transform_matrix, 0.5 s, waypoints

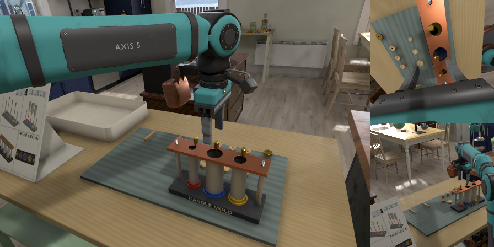R 597 -380 200, 0 0 -100, -99 14 0, 67. Camera 120 -495 489, 82 32 -48, 34 -94 -5
matrix: -0.136 -0.991 0.000 0.597 -0.991 0.136 -0.005 -0.380 0.005 0.000 -1.000 0.200; gripper: 0.067

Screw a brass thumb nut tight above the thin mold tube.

matrix: -0.356 -0.935 0.002 0.712 -0.935 0.356 0.002 -0.317 -0.003 -0.002 -1.000 0.150; gripper: 0.044
